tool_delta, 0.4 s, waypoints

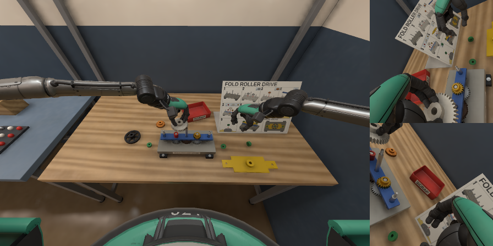R 244 420 359, 1 100 -1, -47 1 88, 32, tips 15 24 124, 23 71 125, 7 72 125, -10 40 65, -22 39 59. L -24 394 360, 0 100 0, -77 0 -64, 24, tips 16 -26 124, 24 -65 125, 6 -65 125, -10 -43 56, -22 -41 51. Base. Head 0 47. Camera 607, 0 75 66, 100 0 0

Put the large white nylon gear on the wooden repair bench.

R616576521500500500499t500499500i500499500m500499499r500500501l501500500 L469640559498500495485t502482495i499509497m500509497r500500500l500500500 B500500500 E500499
